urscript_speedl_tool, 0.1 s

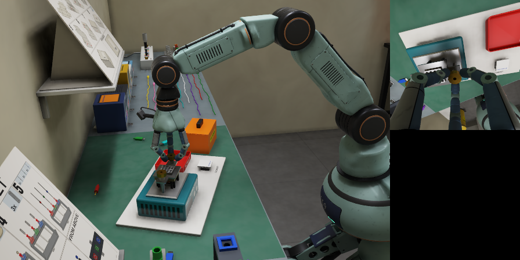R -90 525 966, 0 100 0, 82 0 57, 23, tips 0 -20 146, 17 9 146, -16 10 146. Base. Camera 1469, -2 42 91, 100 4 0

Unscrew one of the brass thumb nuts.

speedl(in_tool([0.000, 0.000, 0.000, -0.02, 0.04, -0.99]), a=5)
rq_move(244)
set_thumb([0.000, 0.000, 0.000])
set_index([-0.007, -0.007, -0.009])
set_middle([0.011, -0.008, -0.009])
set_base([0.000, 0.000, 0.00])
